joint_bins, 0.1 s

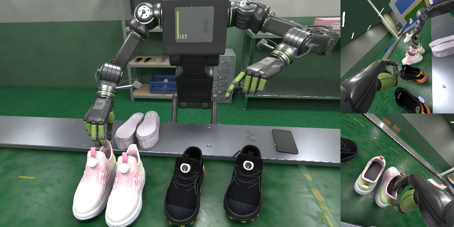R joints 27 30 -22 99 17 -76 30, 563 -264 97, 9 -2 -100, 99 -12 9, 26, tips 14 24 125, 24 65 125, 6 65 125, -10 41 66, -22 39 60. L joints 55 60 -54 108 90 -46 -19, 501 173 228, 19 -25 -95, -55 77 -31, 0, tips 33 -78 95, 29 -110 122, 5 -40 64, -10 -38 59, -22 -38 54. Torso joints 443. Camera 1147 40 513, -88 -13 -46, -13 99 -3

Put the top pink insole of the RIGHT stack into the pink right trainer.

130 127 128 125 128 129 127 30 128 128 128 128 128 128 128 128 128 128 128 128 128 128 128 128 128 128 128 128 128 128 0 128 128 128 128 128 128 128 128 128 128 128 128 128 128 128 128
